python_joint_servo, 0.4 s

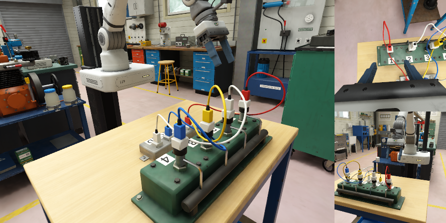R joints 1 29 101 -1 20 1, 708 -10 267, 50 -1 -86, -3 -100 0, 70. Torso joints 569. Base. Camera 1015 -579 357, -65 66 -38, 72 69 -5
arm.servo_j([0.013, 0.511, 1.761, -0.015, 0.341, 0.025])
arm.gripper.move(0.070)
torso.move(0.569)
base.move(0.000, 0.000, 0.000)

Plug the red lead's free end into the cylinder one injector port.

finish()
